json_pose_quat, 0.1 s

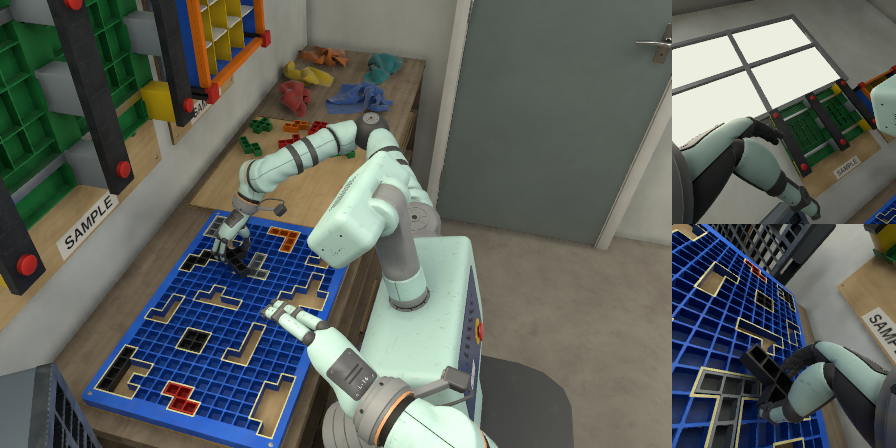R 536 -210 77, 0 -1 -100, 55 84 -1, 45, tips 13 9 105, 18 67 106, 3 67 105. L 197 265 475, 66 -48 -58, -63 7 -77, 81, tips 13 10 103, 18 -89 104, 3 -90 105. Base. Camera 69 606 954, 20 -73 -65, -96 -27 2
{"right": {"position": [0.536, -0.210, 0.077], "rotation": [0.000, 0.285, 0.958, -0.004], "gripper": 0.045, "thumb": [0.013, 0.009, 0.105], "index": [0.018, 0.067, 0.106], "middle": [0.003, 0.067, 0.105]}, "left": {"position": [0.197, 0.265, 0.475], "rotation": [0.138, -0.522, 0.719, -0.437], "gripper": 0.081, "thumb": [0.013, 0.010, 0.103], "index": [0.018, -0.089, 0.104], "middle": [0.003, -0.090, 0.105]}, "base": [0.000, 0.000, 0.000]}

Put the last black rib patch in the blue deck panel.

{"right": {"position": [0.537, -0.182, 0.076], "rotation": [0.000, 0.205, 0.979, 0.001], "gripper": 0.030, "thumb": [0.014, 0.026, 0.103], "index": [0.018, 0.056, 0.104], "middle": [0.003, 0.059, 0.103]}, "left": {"position": [0.197, 0.264, 0.475]}}
